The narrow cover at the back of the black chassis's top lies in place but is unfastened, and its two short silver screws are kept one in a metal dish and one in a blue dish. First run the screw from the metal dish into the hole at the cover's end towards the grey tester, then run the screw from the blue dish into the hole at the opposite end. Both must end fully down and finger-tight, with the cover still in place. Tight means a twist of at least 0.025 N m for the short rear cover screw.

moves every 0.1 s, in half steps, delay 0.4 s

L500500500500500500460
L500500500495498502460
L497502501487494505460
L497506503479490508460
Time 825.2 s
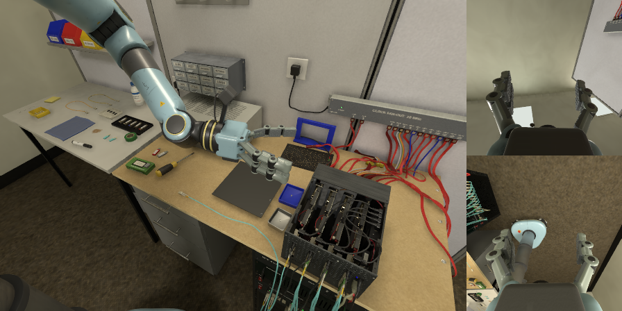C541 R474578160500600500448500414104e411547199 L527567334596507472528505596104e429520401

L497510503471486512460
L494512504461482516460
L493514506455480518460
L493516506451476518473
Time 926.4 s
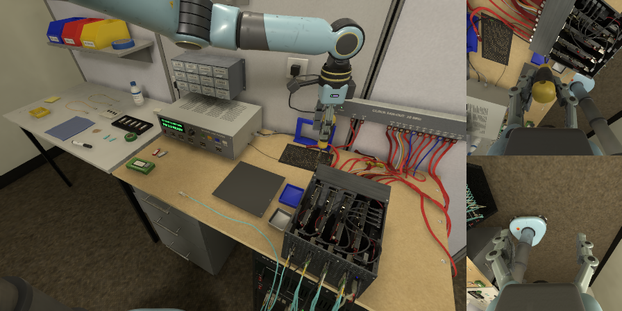C541 R473589162495600503448499414104e410551199 L558589379500600500496500400031e479519386

L502498496498382499500
L504498495500382500500
L504498495500382500500
L503500497500382500500
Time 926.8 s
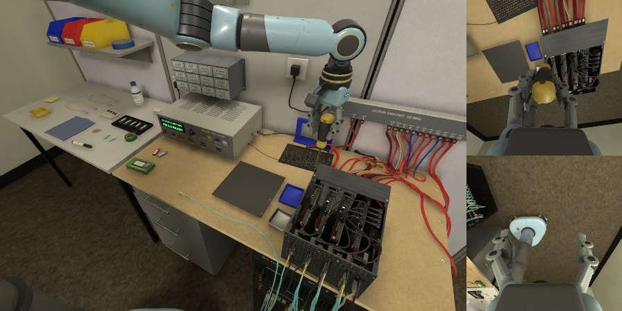C541 R473589161495600503448499414104e410551199 L558589377499600500574501433031e480520385

L503500497500382500500
L504498500500382500500
L503498499501390498500
L500498500501430498500
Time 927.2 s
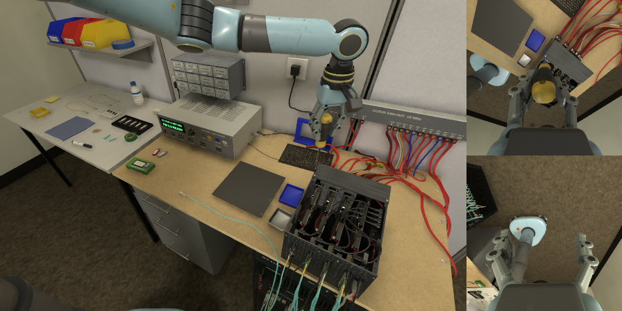C541 R473589162495600502448499414104e410551199 L559589376500600500599500514031e480521384

L499498502500474500500
hold
hold
L500506500500500500500
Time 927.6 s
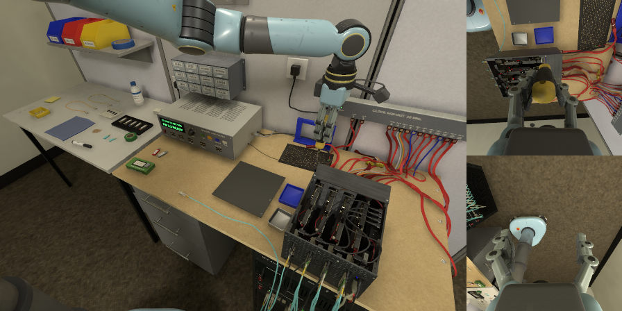C541 R473589162495600502448499414104e410551199 L559589376500600500562500579031e481521383

L501512498
L501512498
L500512500
L500514500
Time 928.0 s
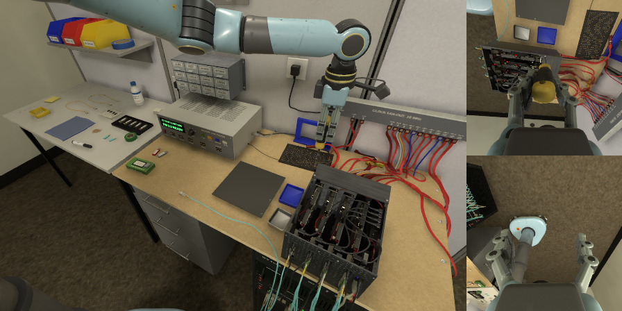C541 R473589162495600503448499414104e410551199 L560589376500600500544500590031e481521383

L500514500500506500500
L498516499500548500500
L496516500500592500500
L492516503498614499500
